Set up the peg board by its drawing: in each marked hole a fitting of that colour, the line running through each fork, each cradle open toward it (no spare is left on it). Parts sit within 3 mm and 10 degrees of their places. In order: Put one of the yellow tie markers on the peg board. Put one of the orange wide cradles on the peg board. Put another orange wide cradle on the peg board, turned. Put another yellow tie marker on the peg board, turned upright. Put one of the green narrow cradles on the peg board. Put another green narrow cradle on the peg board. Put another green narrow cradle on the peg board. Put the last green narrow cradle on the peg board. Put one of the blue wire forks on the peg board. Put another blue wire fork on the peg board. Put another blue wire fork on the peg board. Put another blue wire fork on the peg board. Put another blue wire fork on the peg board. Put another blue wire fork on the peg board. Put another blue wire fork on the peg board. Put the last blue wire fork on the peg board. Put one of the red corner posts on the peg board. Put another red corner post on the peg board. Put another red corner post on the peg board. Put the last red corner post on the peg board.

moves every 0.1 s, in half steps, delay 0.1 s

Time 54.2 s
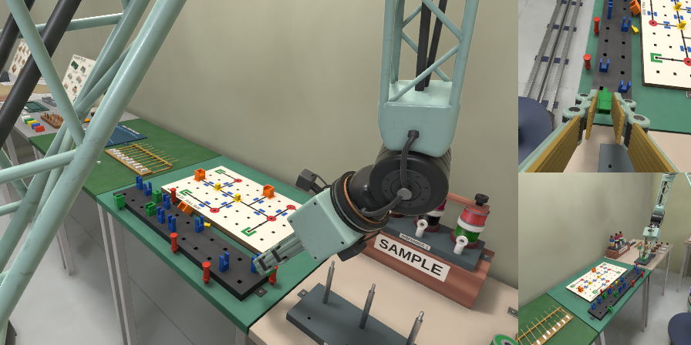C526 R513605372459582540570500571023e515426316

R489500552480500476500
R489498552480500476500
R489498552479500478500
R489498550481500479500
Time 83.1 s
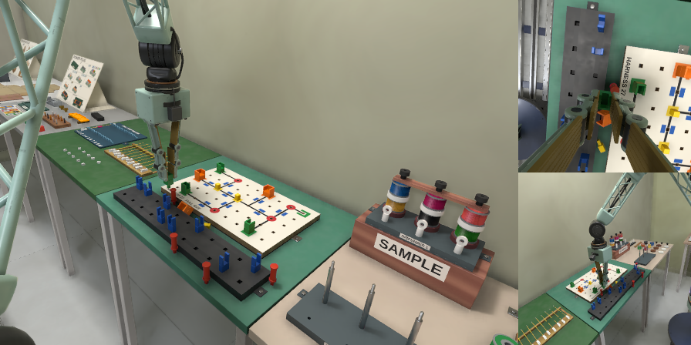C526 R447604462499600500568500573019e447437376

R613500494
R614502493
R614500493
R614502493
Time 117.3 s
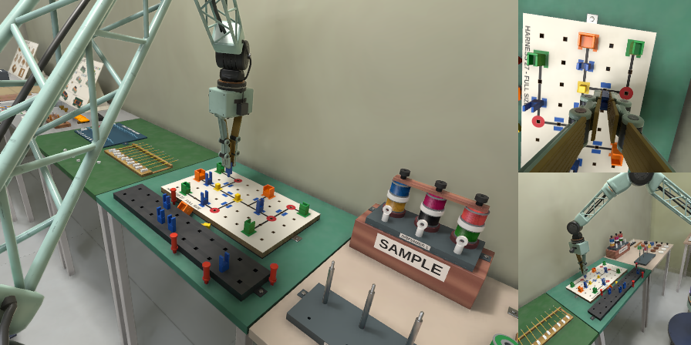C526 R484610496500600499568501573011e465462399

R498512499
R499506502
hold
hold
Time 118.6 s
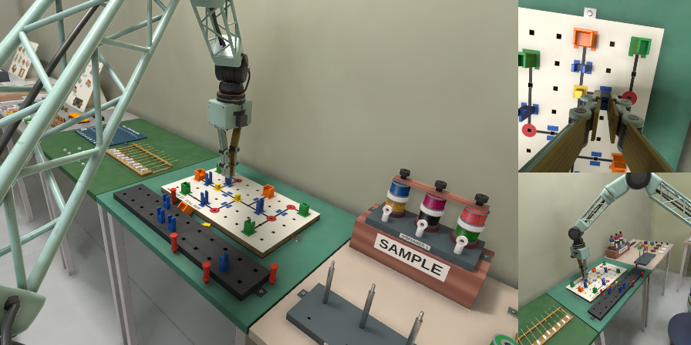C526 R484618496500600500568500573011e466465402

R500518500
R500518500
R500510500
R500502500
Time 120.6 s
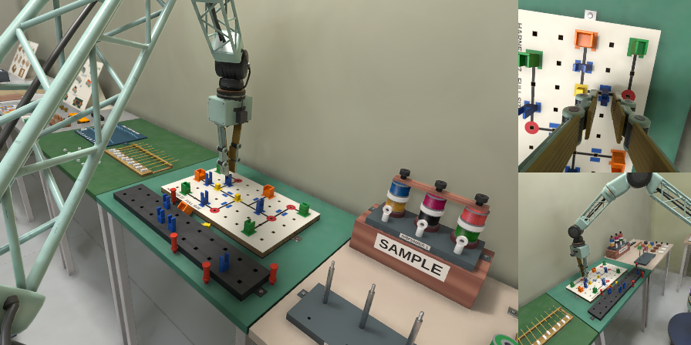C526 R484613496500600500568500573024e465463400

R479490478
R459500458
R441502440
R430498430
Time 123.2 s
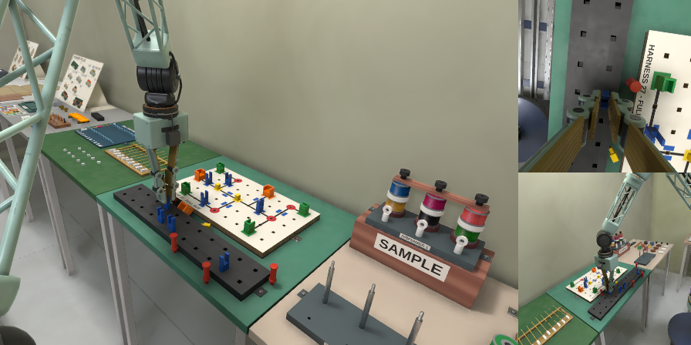C526 R442619453500600500568500573011e442441381

hold
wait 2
R500484500
R500466500
R500436500
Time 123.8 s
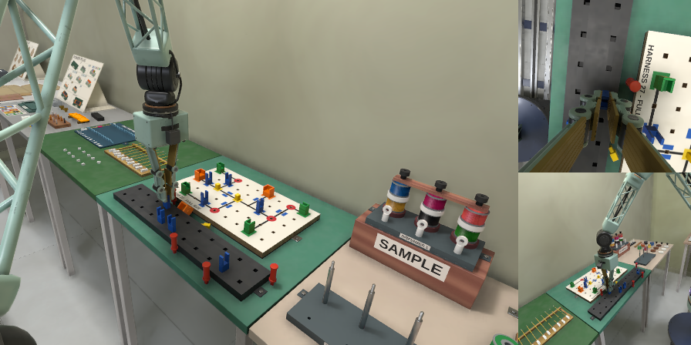C526 R442616453500600500568500573011e441440379

R499422502
R500430500
R500456500
R500482500
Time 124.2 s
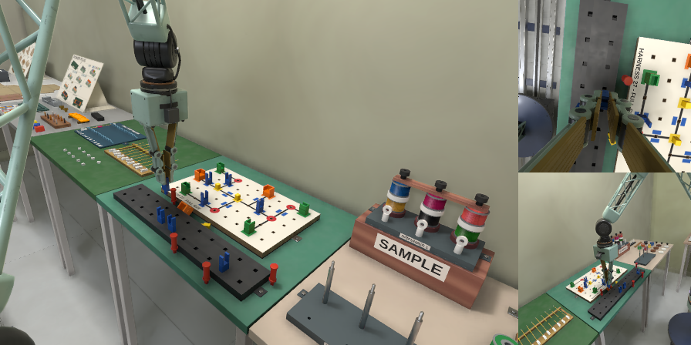C526 R442603454500600500568500573011e441433371

R502494501
R514502504
R528500506
R552500510
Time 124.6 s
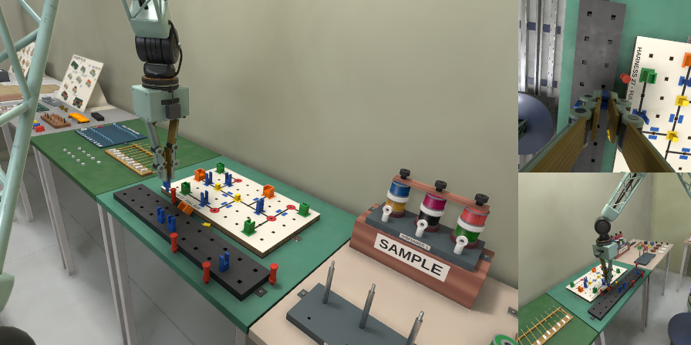C526 R443602454500600500568500573011e442433371

R574500515
R588502518
R594500519
R594500519
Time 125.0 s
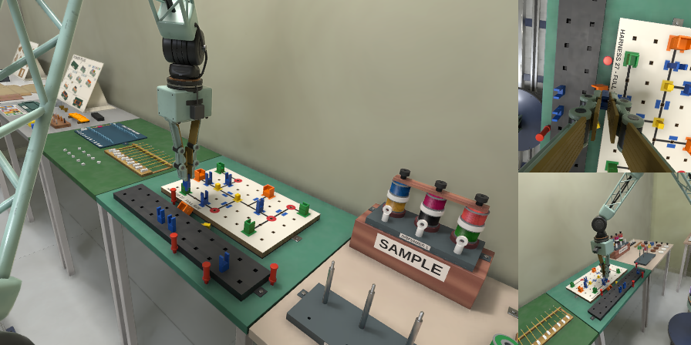C526 R459602457499600499568501573011e450435373

R592500518
R590500519
R584500517
R562500512
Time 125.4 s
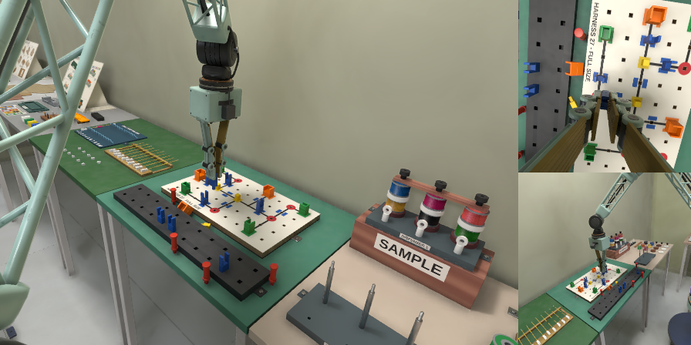C526 R480602461498600499568502573011e463439375

R540502509
R517502505
R506502501
R500512500
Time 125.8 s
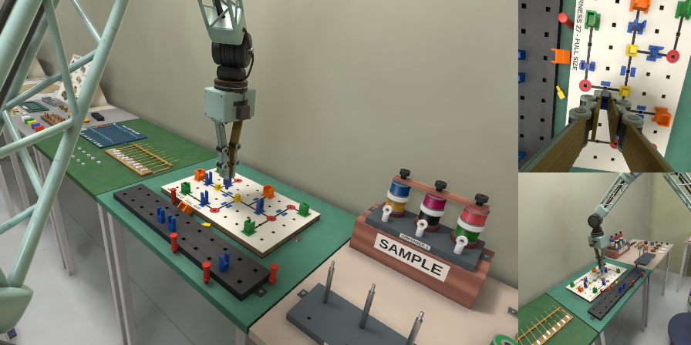C526 R486602463499600500568501573011e465440376

R500526500
R500546500
R498554499
R500548500
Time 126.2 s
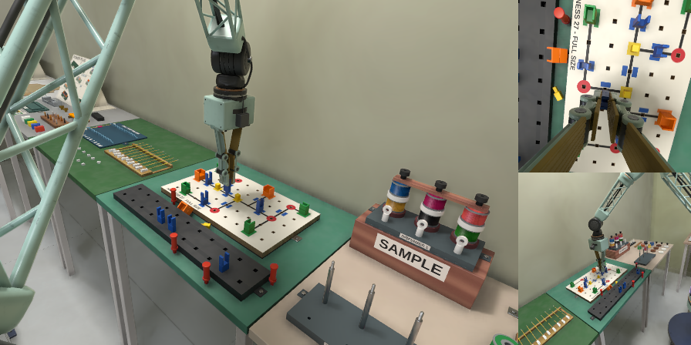C526 R485610462500600499568501573011e466443380

R500534500
R500514500
hold
hold
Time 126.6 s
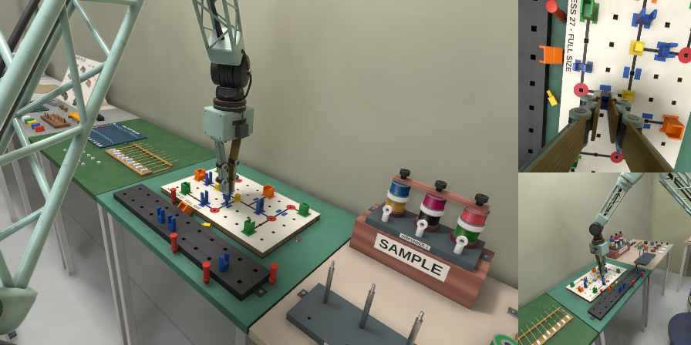C526 R485615463500600500568500573011e467445383

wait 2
R500504500
R500510500
R500512500
R500512500
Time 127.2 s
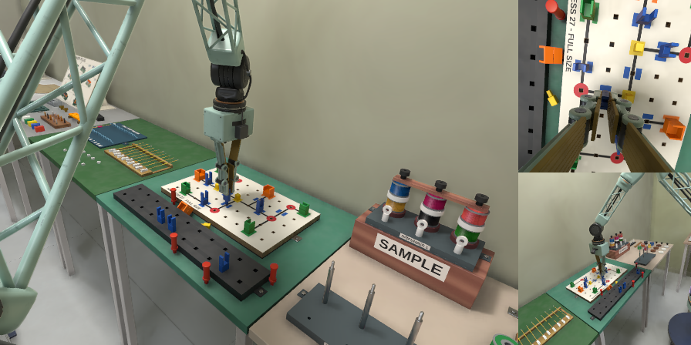C526 R485616462500600500568500573011e467446383

R500512500
R500514500
R500514500
R500516500
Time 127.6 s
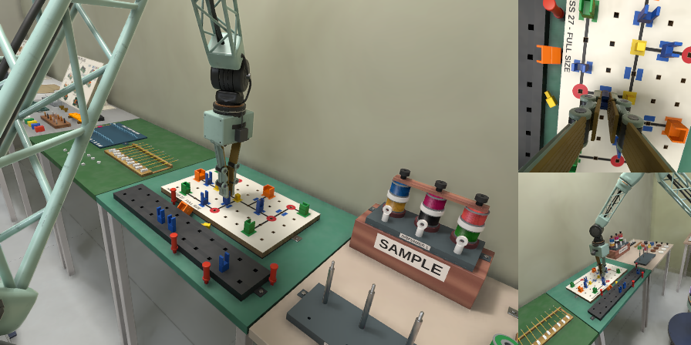C526 R485618462500600500568500573011e467447384

R500518500
R500518500
R500508500
R500502500
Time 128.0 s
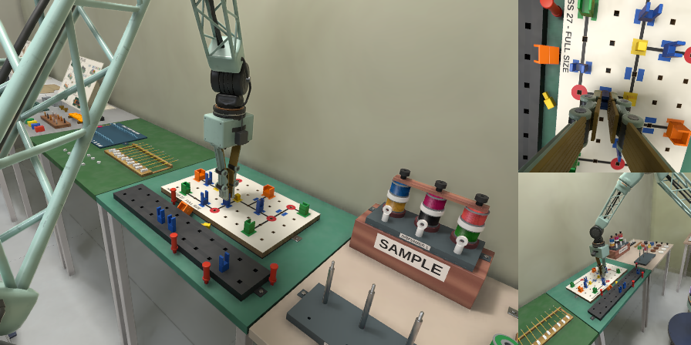C526 R486619463500600500568500573011e467448385

R500498500
hold
hold
R500498500500500500513
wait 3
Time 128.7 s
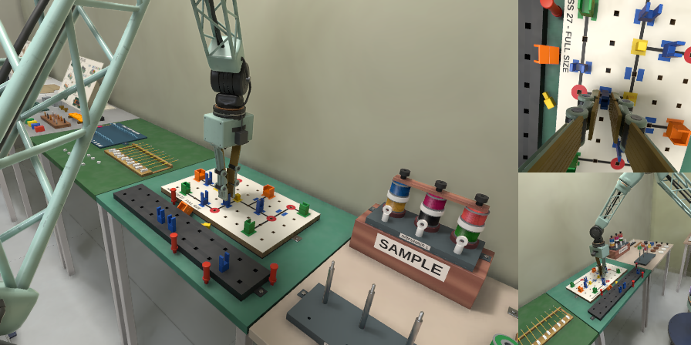C526 R486619463500600500568500573023e467448385

hold
hold
R500488500
R498474499
R498462499
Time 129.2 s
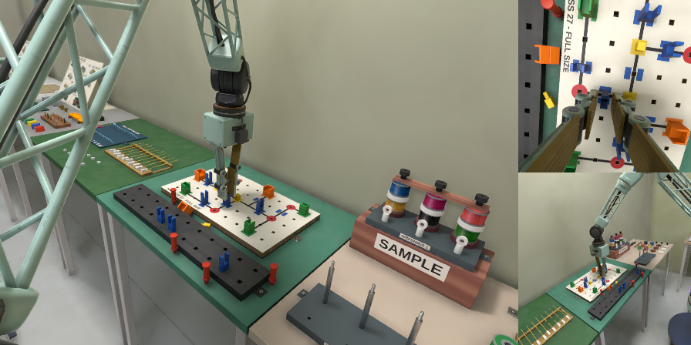C526 R485617462500600500568500573024e467446383

R498464499
R488478493
R473492482
R447500466
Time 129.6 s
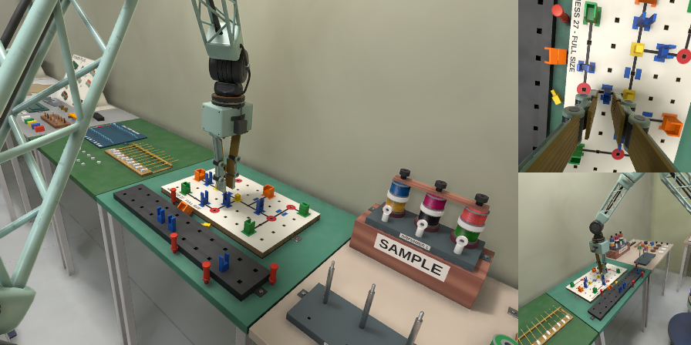C526 R484612461500600500568500573024e466443381

R426500455
R413500445
R411500444
R410500441
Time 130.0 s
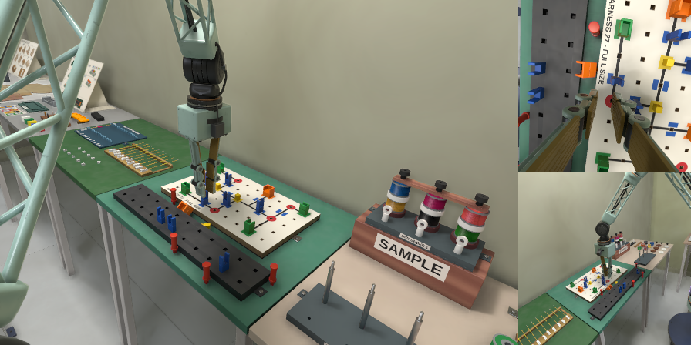C526 R466612450501600501568499573024e455437374

R409498443
R411500444
R416500448
R437504460
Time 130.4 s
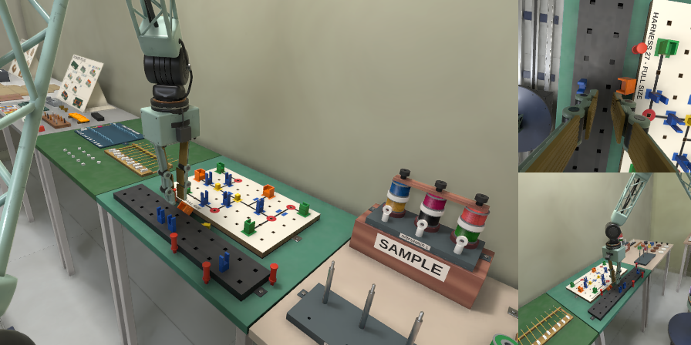C526 R450612440501600501568498573024e447433370

R459508474
R483524488
R494536498
R502536501
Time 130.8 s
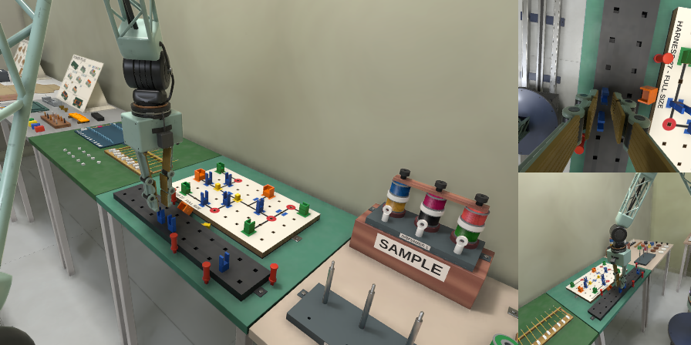C526 R442615435501600500568499573024e441432368

R500524500
R500510500
R500504500
hold
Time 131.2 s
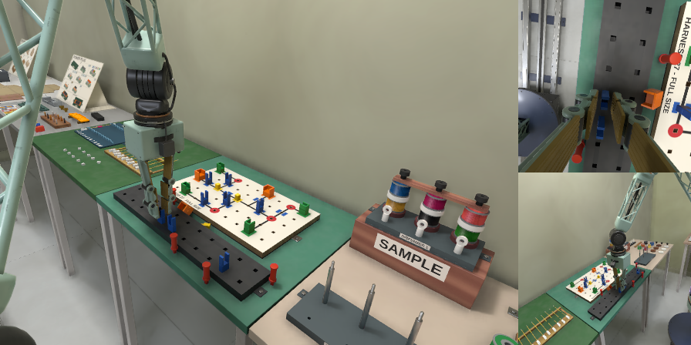C526 R442619435500600500568500573024e442435373

hold
R500500500500500500476
hold
hold
hold
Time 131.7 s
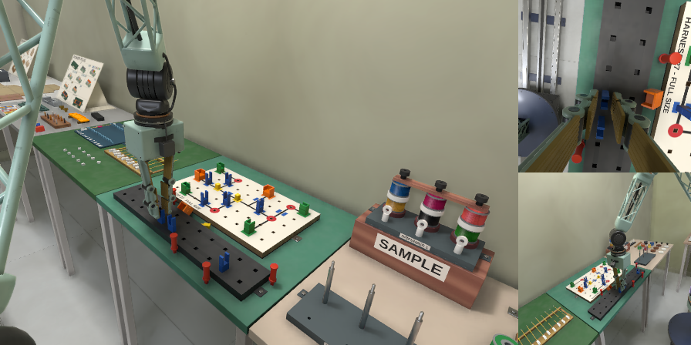C526 R442619435500600500568500573018e442435373

hold
hold
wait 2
R500484500
R502464501
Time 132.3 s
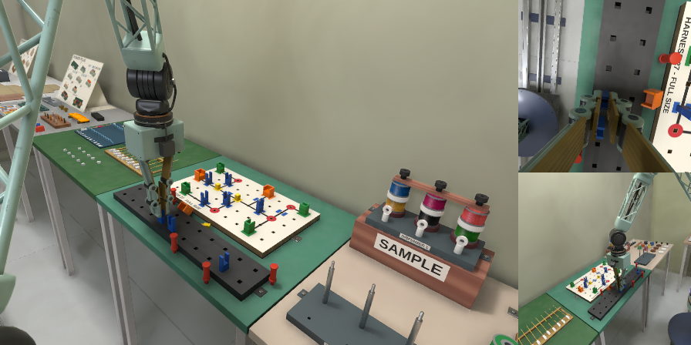C526 R442619435500600500568500573011e442435373

R512436507
R530424517
R558432532
R581456544
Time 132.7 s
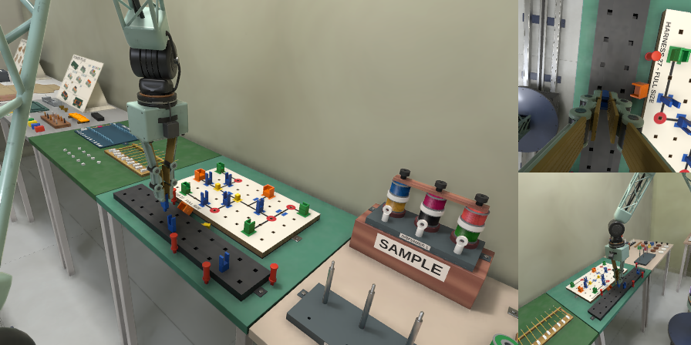C526 R446606437500600500568500573011e443429365

R597480553
R601494554
R603502555
R603504555
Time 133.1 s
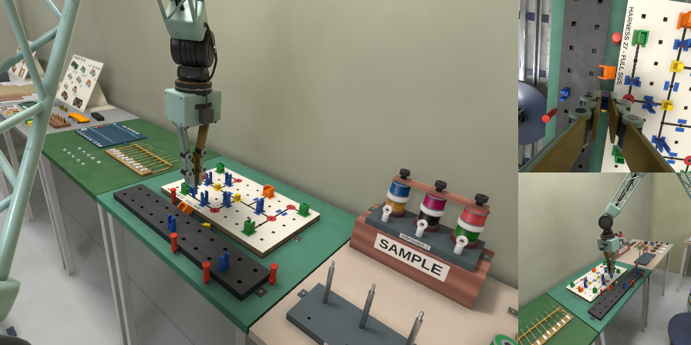C526 R468602449498600499568502573011e456433369

R603502553
R603504555
R604504556
R604506556
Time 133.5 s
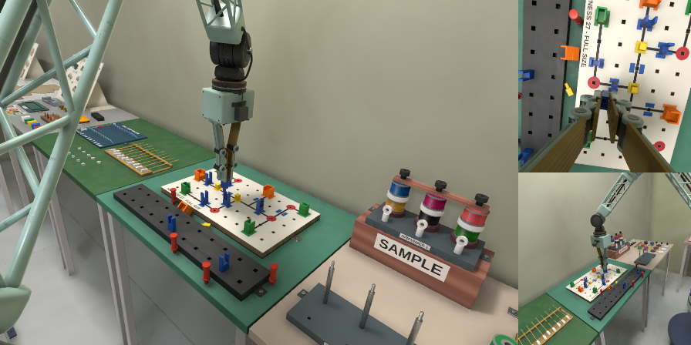C526 R490602461498600499568502573011e468440375

R600514552
R592528549
R570548539
R545560526
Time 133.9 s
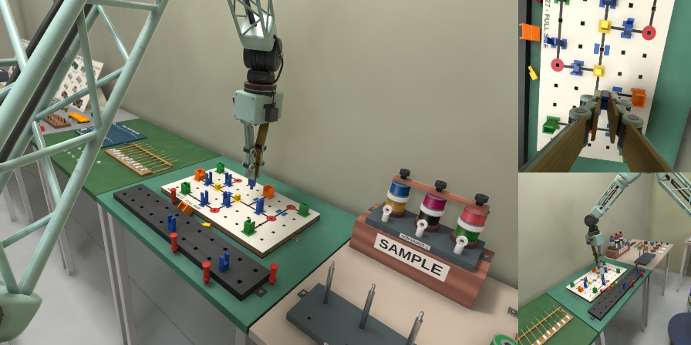C526 R506605470498600499568502573011e476447381

R523554512
R509536504
R500518500
hold
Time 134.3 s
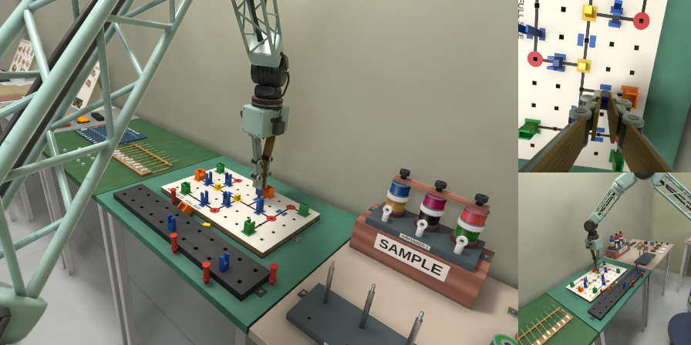C526 R511615472500600500568500573011e481454387

hold
hold
R500504500
R500508500
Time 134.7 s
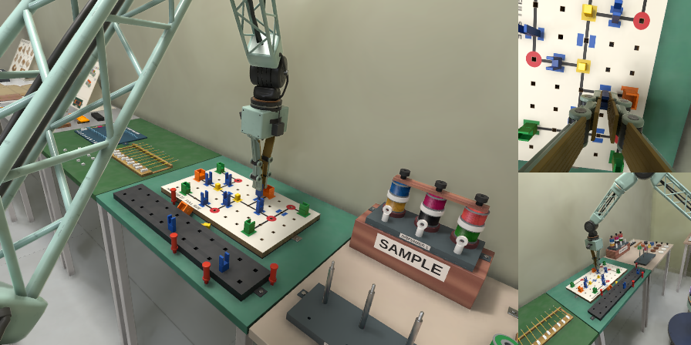C526 R511615472500600500568500573011e481454387

R500512500
R500512500
R500510500
R500512500
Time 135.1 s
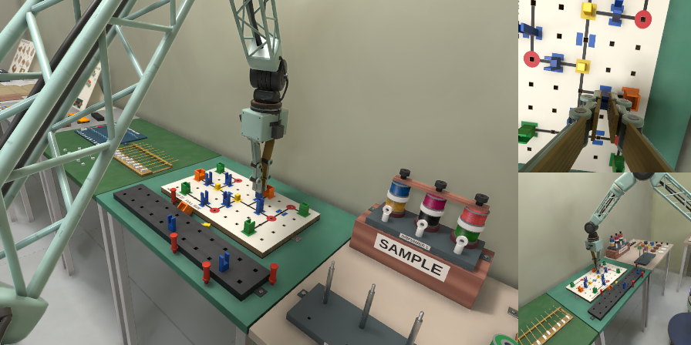C526 R511617472500600500568500573011e481455388

R500514500
R500516500
R500516500
R500520500
